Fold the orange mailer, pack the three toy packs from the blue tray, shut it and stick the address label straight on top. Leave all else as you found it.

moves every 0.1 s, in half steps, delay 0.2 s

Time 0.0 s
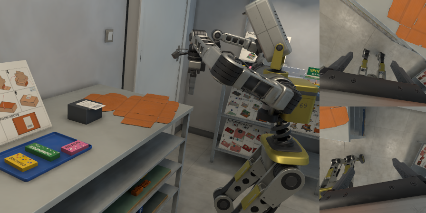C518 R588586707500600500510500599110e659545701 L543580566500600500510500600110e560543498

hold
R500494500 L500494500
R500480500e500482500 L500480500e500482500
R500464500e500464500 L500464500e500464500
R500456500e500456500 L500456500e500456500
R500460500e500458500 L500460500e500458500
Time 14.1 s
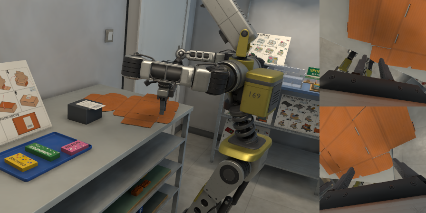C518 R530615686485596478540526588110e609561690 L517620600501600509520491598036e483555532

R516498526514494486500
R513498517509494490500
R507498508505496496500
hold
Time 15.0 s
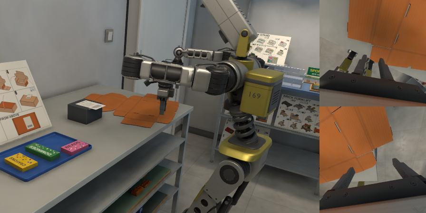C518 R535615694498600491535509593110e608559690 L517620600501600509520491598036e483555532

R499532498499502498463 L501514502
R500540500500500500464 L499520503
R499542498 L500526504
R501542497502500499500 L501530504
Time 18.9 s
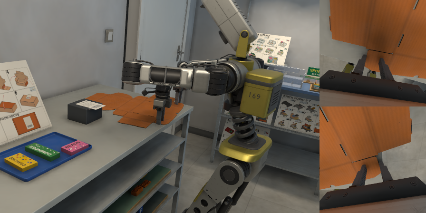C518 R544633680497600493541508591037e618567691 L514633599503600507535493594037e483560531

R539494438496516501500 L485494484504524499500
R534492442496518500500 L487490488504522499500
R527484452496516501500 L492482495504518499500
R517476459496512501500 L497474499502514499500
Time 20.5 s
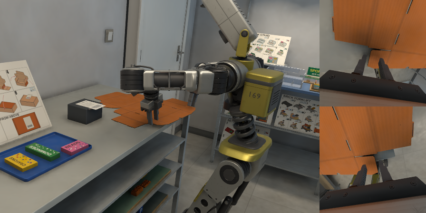C518 R559630664483595475555530578035e639565689 L507630591517596524555470578036e485562508

R488484485493500505500 L511482517509500495500
R491466488486500509500 L509466514514500491500
R486456480485498512500 L514456520515500490500
R481458471488498509500 L521458528512500491500e498484505
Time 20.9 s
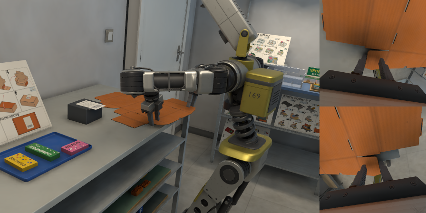C518 R557628662480594472554535576037e639565689 L509629593520594529554465577037e485562507

R473462463493500505500 L525462538
R469468456 L530466544
R468476454 L532476546
R468484454e453498507 L532486546
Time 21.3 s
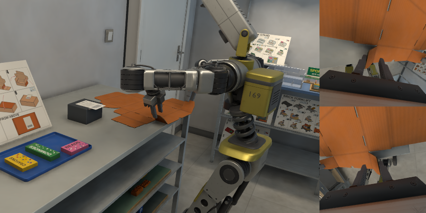C518 R553620657476591465552542574036e637564689 L513621598524591535552458575036e484560510

R467498453e453498507 L533498547
R465510453 L533510547
R469524456 L531524544
R473534463 L527534537
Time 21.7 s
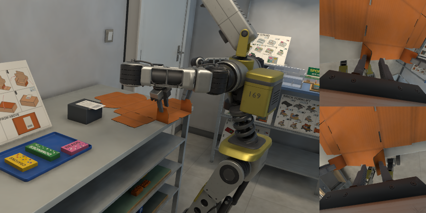C518 R546617647476591465552543574036e628564691 L520617609524591534552458575036e483559522

R481538473 L519538527
R487536482 L513536518
R494530489 L506530511
R498520494 L504522505
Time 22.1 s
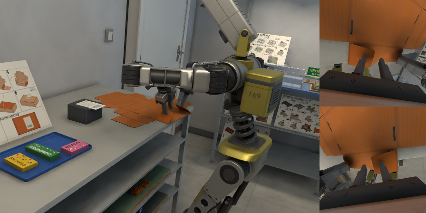C518 R540625638476590465552543574035e617569690 L526625617524591535552458575036e483563534

R499510498 L501510502
R499504498
hold
hold
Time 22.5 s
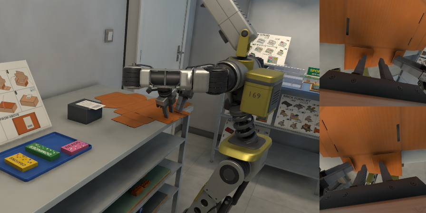C518 R540628637475590465552543574035e616570690 L526628618524591535552458575036e484565535

R504486505505500496500 L496488495496500501500
R509470514510500492500 L491472488489500506500
R516462526518500487500 L482462475482500513500
R527464537527500481500 L475462462474500521500
R531476544530500478500 L470476456470500522500e505446519
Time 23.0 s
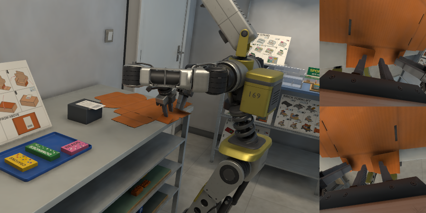C518 R541625639478592469553538576035e616568690 L525625617522592531552462576036e483562535

R523488549527500481500e487472499 L462490461471500519500e506458515
R482492565517500487500 L433492493481500511500
R439492581507500495500 L404490528
R426498594 L386496537
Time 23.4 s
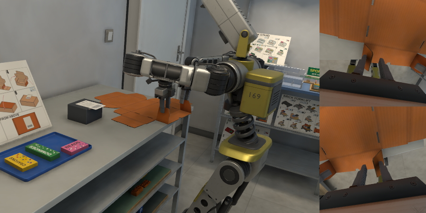C518 R546619649493599490557513581035e611561690 L517620608506599510557488582036e484552538

R434502602502500499500 L381502530
R439504606 L380504522
R442506607 L379504518499500503500
R444506607 L380506517
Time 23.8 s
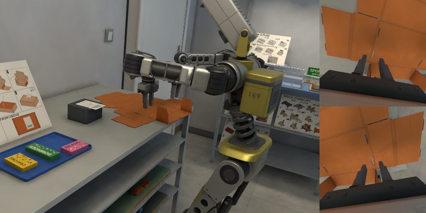C518 R531619670495599491557510581035e604562689 L493619615506599508557490582036e484554539

R446506601502500499500 L389506516
R459506578 L412504512
R473504548 L443504508
R488502524 L474502505
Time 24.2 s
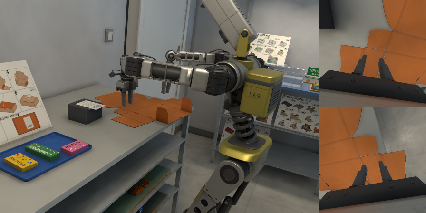C518 R519620692496600491558510581035e592562685 L468620618506600508557490582036e486557546

R495500510503500501500 L493500503
L497500499499500503500
R500500500
R500506500 L501504502
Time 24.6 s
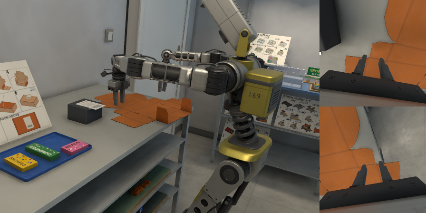C518 R517620697495600492557509581035e590562684 L463620619506600508557491582036e486558548

R494528502 L498526507
R491552504503498501500 L498550511
R492556501 L500556511
R495544498 L502544506
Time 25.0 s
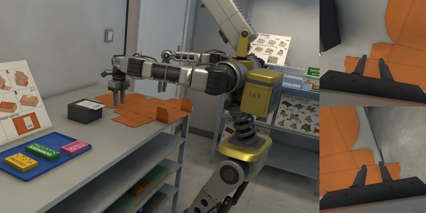C518 R516624697495600493557509582035e588565683 L462624620505600507557491582036e487561550

R497526497 L503528503501500502500
R496516495 L504516505
R495508493 L505508509
R491504488 L508502510
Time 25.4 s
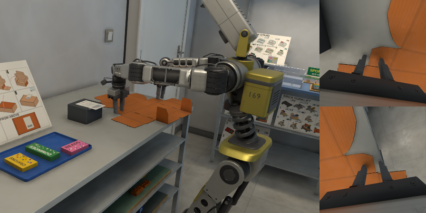C518 R515632697495600493557509582035e587568682 L463632621505600507557492582036e488564552

R490504485 L510502515
R489502483 L510502515
R491496486 L506496511
R495490491 L505488507
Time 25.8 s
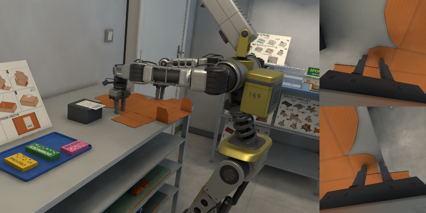C518 R514633695495600494557508582036e586568682 L464633623504600507557492582036e489564554

R495480491 L507480508
R494472489 L508474510
R491470488 L509470512
R491472486 L509470514
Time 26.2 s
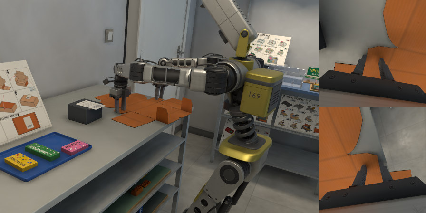C518 R514630694495600494557507582037e586567682 L464630624504600506557493582037e489563554

R490472485 L512472515
R491474486496500501500 L511476513
R501492502489500506500 L501492497510502492500
R511512519483498513500 L489510481517502487500
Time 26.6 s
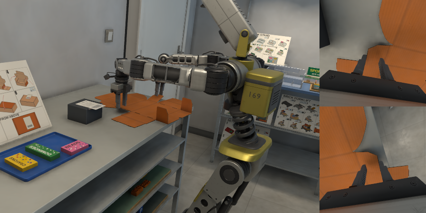C518 R513625693495600494557507582036e586565682 L465625625504600506557493582037e489560555

R515528522478500515500 L483528477520500486500e484520451
R509530514478500515500 L488534485522498485500
R504528505483500513500 L496528495517500487500
R499522498490500508500 L501520502510500492500
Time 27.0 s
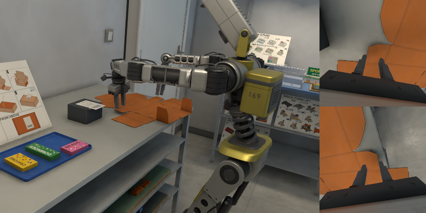C518 R514626695488598484556520581035e589567684 L464626623511598516556481580036e486562548

R492510490495500504500 L509510512505500496500
R487500483496500501500 L513500517504500499500
R490482485493500505500 L510482515509500495500
R492466486488500509500 L509466512514500491500
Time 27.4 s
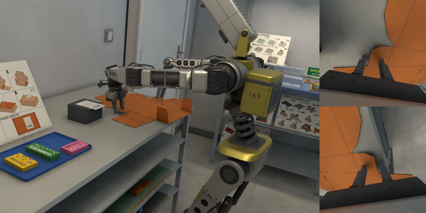C518 R514631695482595475554531578035e591571684 L464631623517595525555470578036e486566545

R485458478486500509500 L516458520514500491500
R480458469488500509500 L522458530512500491500
R473462463 L525462538
R469466458496500501500e481482494 L531468544
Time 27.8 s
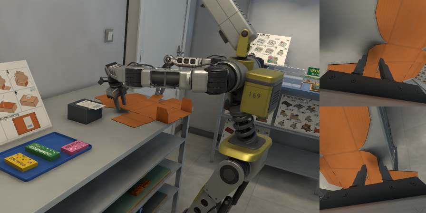C518 R511624691477592468553539575036e592569684 L467624627522592533552460575036e485565544

R467476453 L533476547
R467486453 L532486546
R467500453 L533498547
R467512453 L533512547
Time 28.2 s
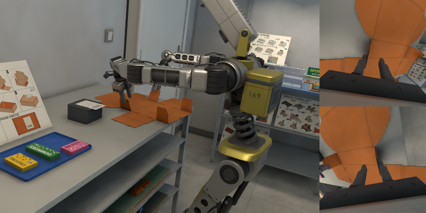C518 R506618683476591466552542574036e589567683 L472618635524591534552458575036e487563549

R470524456 L530526544
R475534462 L525534538
R481538471 L519538527
R487536482 L513536518
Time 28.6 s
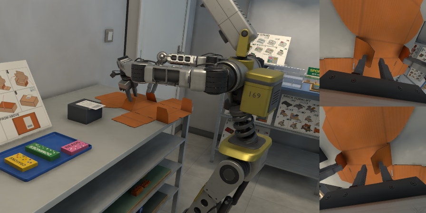C518 R498621672476591466552542574036e582569679 L480621646524591534552458575036e492565560

R492528490 L508530510
R496522495 L504522505
L501512502
R499506498 L501506502
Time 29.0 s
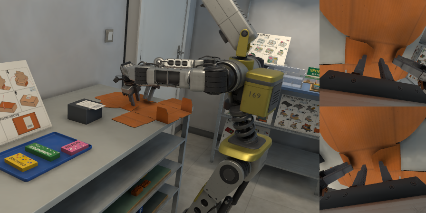C518 R496628668476591466552542574036e580572677 L482628649524591534552458575036e494569563

hold
hold
R502490506503498497500 L496488495497500503500
R504474516510498492500 L491472488490500508500
R506460534520500486500 L482462475480500514500
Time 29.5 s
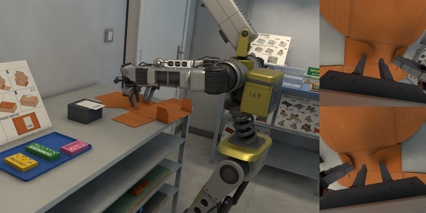C518 R496628668476591466552542575035e580572677 L482628649523591534552459575036e494569563

R512464549529502481495 L475464462473500519500
R519484568543502477500 L469476456471500519500
R524504574550502479500 L474490454473500519506
R519508551536500487500 L519498461482500513500
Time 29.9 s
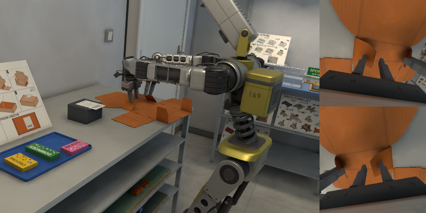C518 R497621675485597479555526579035e577565676 L479621644514597522555474579036e494562564

R511502524 L566502466492500507533
R505500507502500499495 L588508480496500508500e486480475
L592514502498500511535e503480503
R500502500500500500495 L588526518497500514500
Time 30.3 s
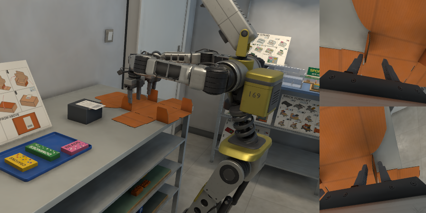C518 R501622686495600504557500582030e575561675 L483620636504600508557491582071e491557560

L579536524497500516506
R500498500500500500495 L556542518498500511500
L529544508
R500500500500500500495 L508540504
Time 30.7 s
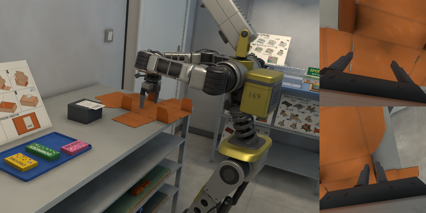C518 R501622686495600504557500582015e575562675 L503627639492599506558500582110e495555567

L501530502
R500500500500500500497 L502520499500500500500
hold
R498504501500500500497
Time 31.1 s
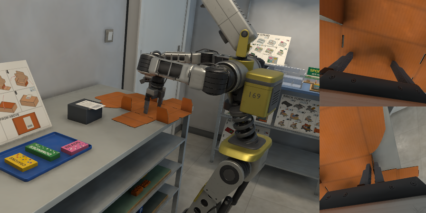C518 R501622686495600504557500582005e575562675 L505632639491599506557500582110e496558568

hold
hold
hold
hold
R499500498498500501504
